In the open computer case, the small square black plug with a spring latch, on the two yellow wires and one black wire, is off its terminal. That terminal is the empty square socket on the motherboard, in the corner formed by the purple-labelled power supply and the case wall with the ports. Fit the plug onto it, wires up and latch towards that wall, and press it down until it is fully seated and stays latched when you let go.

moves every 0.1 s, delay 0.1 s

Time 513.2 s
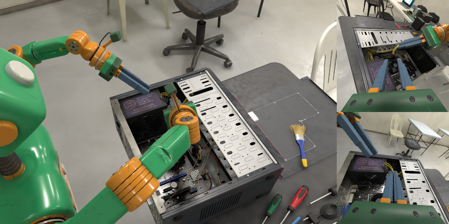C551 R502673401490553584596482523001e480625310 L482670407579556474499459409026e386653423

R501497502501505506500 L506495501479490495500
R501497502501505506500 L507496501479489495500
R501497502502505507500 L507496500479489495500
R502497502502505507500 L507496500480489495500
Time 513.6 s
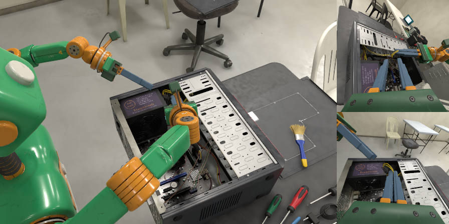C551 R503671402491549586599492515001e480625310 L485668408587539471509429431026e383655422

R502496501502505507500 L507496500481490495497
R501496501501505507500 L506496500484492496497
R501497502501505506500 L504497500488494497500
R501498502501504505500
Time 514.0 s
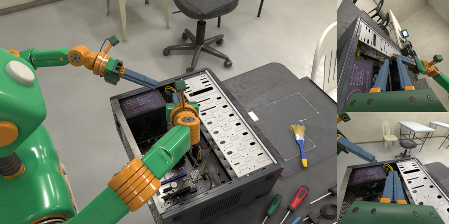C551 R504670403492547588600501508001e481626310 L488666408593528475513414451023e381656421

R500498500501503504500 L500499499498499499500
R500499499501502502500 L500499498500500500500
hold
hold
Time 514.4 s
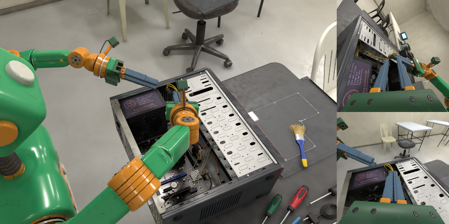C551 R504670405494545589600507503001e481626310 L489666409594525476513411457023e381656421

hold
hold
L501502498500499498500
L503503498499498495500
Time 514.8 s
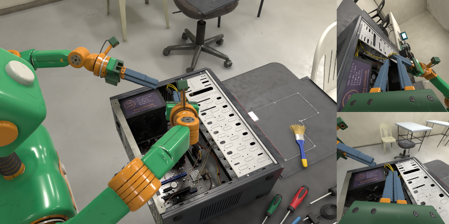C551 R504670405494545589600507503001e481626310 L489666409594525476513411457023e381656421

L505505497498498493500
L506506498498497492500
L504504499
hold
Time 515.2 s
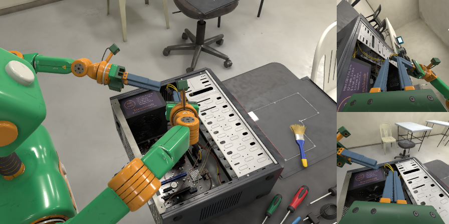C551 R504670404494545589600507503001e481626310 L491669408597515479505409460023e382657421

L500500498501500500500
R499499498
hold
hold
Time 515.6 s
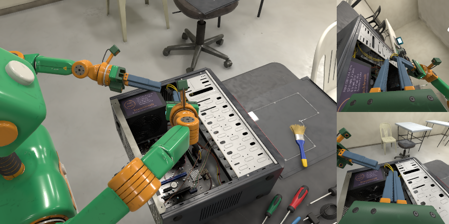C551 R504670404494545589600507503001e481626310 L491669408597515479505409459023e382657422

hold
hold
hold
hold
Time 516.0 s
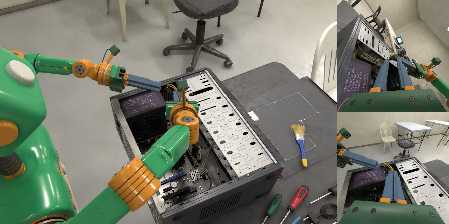C551 R504670404494545589600507503001e481626310 L491669408597515479505409459023e382657422

Le501498500
L500499497e502498500
Le502500501
Le502501501
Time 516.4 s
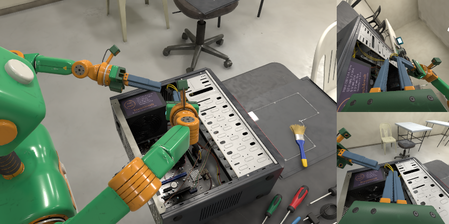C551 R504669404494545589600507503001e481626310 L491669408597515479505409459023e382656422

L500499498501500500500e502500501
Le502500501
Le502500501
L501501498499499498500e503502501
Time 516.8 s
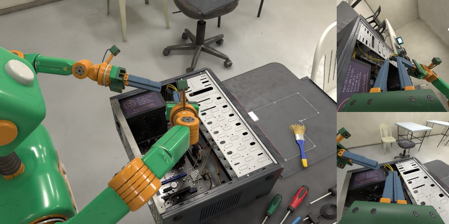C551 R504670404494545589600507503001e481626310 L492669408597515479505409459023e382657422

Re500501501 L505504498499498494500e505547496
L507505498499498494500e507553495
L506506507497494494500e505554493
L504506520
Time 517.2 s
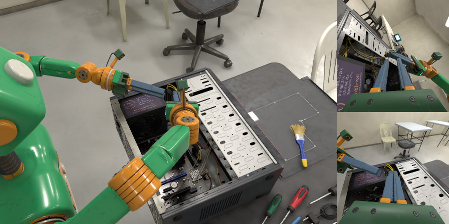C551 R504669404494545589600507503001e481626310 L494669401595513472500410457023e385659423

L502506527496488495500
L502505524
L504502508
L506499498
